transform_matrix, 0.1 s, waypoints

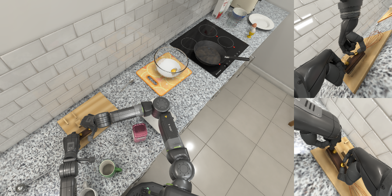R 555 -323 47, 0 0 -100, 100 -6 0, 8, tips 18 30 107, 18 64 108, 6 43 74, -10 41 66, -21 39 59. L 591 -251 55, 25 -45 -86, -42 74 -52, 0, tips 21 -44 80, 17 -51 125, 6 -44 75, -10 -40 66, -22 -38 60. Base. Camera 211 -42 1046, 8 -52 -85, -95 -30 10
right matrix: 0.057 0.998 0.002 0.555 0.998 -0.057 -0.004 -0.323 -0.003 0.002 -1.000 0.047; gripper: 0.008; thumb: 0.018 0.030 0.107; index: 0.018 0.064 0.108; middle: 0.006 0.043 0.074; ring: -0.010 0.041 0.066; little: -0.021 0.039 0.059
left matrix: -0.869 -0.423 0.255 0.591 -0.494 0.743 -0.452 -0.251 0.002 -0.519 -0.855 0.055; gripper: 0.000; thumb: 0.021 -0.044 0.080; index: 0.017 -0.051 0.125; middle: 0.006 -0.044 0.075; ring: -0.010 -0.040 0.066; little: -0.022 -0.038 0.060
base: 0.000 0.000 0.000

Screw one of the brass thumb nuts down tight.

right matrix: 0.084 0.997 0.001 0.556 0.996 -0.084 -0.003 -0.321 -0.002 0.002 -1.000 0.044; gripper: 0.002; thumb: 0.018 0.034 0.107; index: 0.018 0.060 0.108; middle: 0.006 0.043 0.073
left matrix: -0.869 -0.430 0.245 0.591 -0.495 0.754 -0.432 -0.249 0.000 -0.496 -0.868 0.039; index: 0.017 -0.047 0.123; ring: -0.010 -0.040 0.067
